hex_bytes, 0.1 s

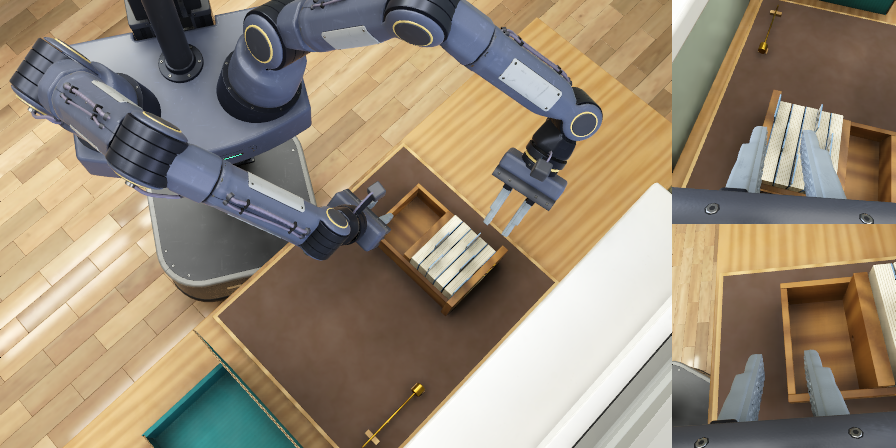R 81 1240 464, 46 76 46, 70 1 -72, 32. L 281 1131 401, -42 71 -57, -81 0 59, 26. Base. Camera 1369, 0 94 33, 100 0 0

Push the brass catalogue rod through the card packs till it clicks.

7DF7FD899800800800B67800800800800800800C2A800800800
